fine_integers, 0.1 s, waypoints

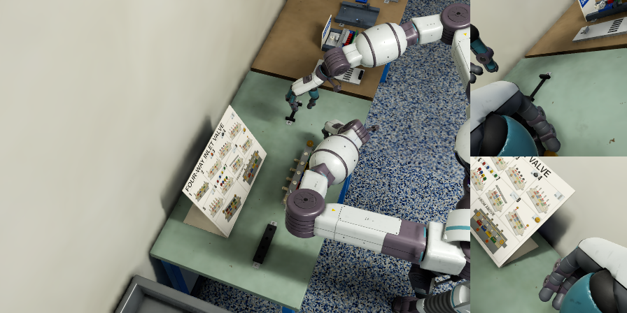R 729 -334 189, 1 -1 -100, 93 37 1, 34, tips 21 30 153, 34 85 154, 9 85 154. L 567 -274 84, 3 -3 -100, -80 60 -4, 15, tips 22 -40 153, 33 -73 154, 9 -77 154. Base. Camera 334 975 1772, 28 -50 -82, -91 -40 -7
72882,-33388,18948,17492,25890,-48,3403,2124,3044,15330,3377,8465,15438,927,8510,15448,56700,-27373,8426,-14079,27992,-673,1512,2157,-3976,15302,3320,-7339,15403,881,-7719,15450,0,0,0

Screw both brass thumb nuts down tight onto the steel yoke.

70677,-30241,18048,17592,25835,6,3348,2134,3024,15328,3374,8460,15435,922,8431,15441,55467,-22409,10026,-15982,26916,-663,120,2253,-5669,14805,3216,-6640,15197,791,-6727,15059,-55,-1,0
